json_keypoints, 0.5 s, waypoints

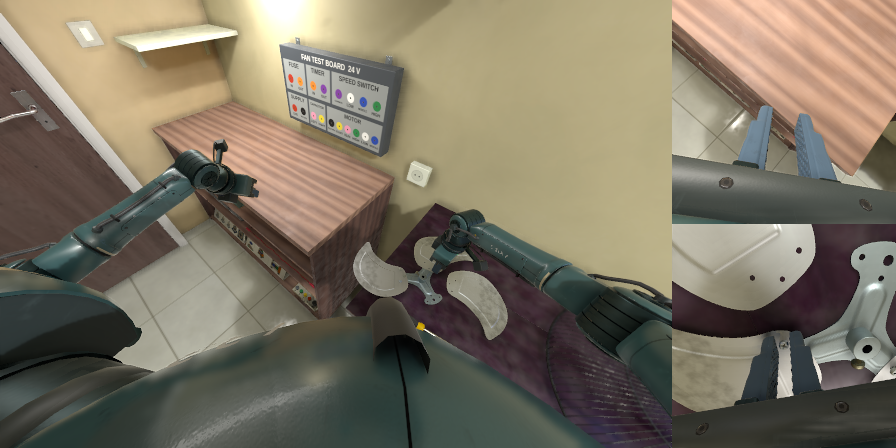R 532 -226 767, 0 0 -100, -80 60 1, 13. L 551 362 959, 60 0 -80, 0 -100 0, 23. Base. Head 11 49. Camera 106 16 1395, 65 13 -75, 20 -98 0
{"right": {"points": [532.8, -226.3, 887.5, 545.3, -235.7, 767.4, 519.1, -216.0, 767.6]}, "left": {"points": [478.1, 362.1, 1055.0, 550.6, 340.2, 959.5, 550.6, 383.2, 959.3]}, "base": [0.0, 0.0, 0.000], "head": [0.200, 0.850]}

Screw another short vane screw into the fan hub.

{"right": {"points": [516.3, -222.3, 968.2, 542.3, -222.4, 849.1, 500.9, -208.3, 848.0]}, "left": {"points": [478.1, 362.0, 1054.9, 550.6, 340.2, 959.4, 550.6, 383.2, 959.2]}, "base": [-0.1, 0.0, 0.000], "head": [0.201, 0.847]}
